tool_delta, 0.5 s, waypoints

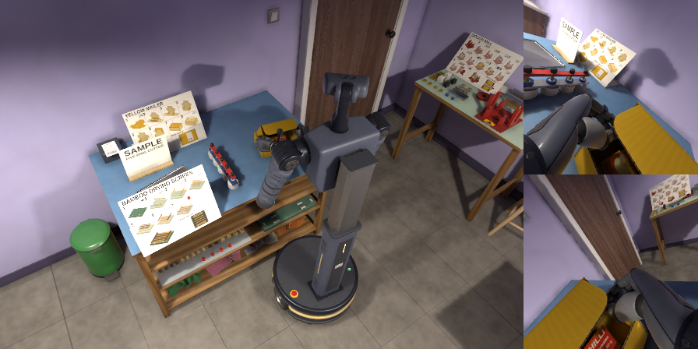R 194 1443 1674, -59 42 69, 76 0 65, 0, tips 16 40 124, 20 55 125, 4 53 126, -12 56 120, -27 50 109. L 6 1444 1605, -2 42 91, 100 0 2, 0, tips 17 -39 124, 21 -54 125, 4 -51 125, -12 -53 121, -27 -50 109. Base. Camera 2397, 0 74 67, 100 0 0

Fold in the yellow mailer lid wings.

R498498502501499500500t501519492i500488495m500494496r500500500 L497500500498499500502t500502500i500498500m500497500r500498500l500497500
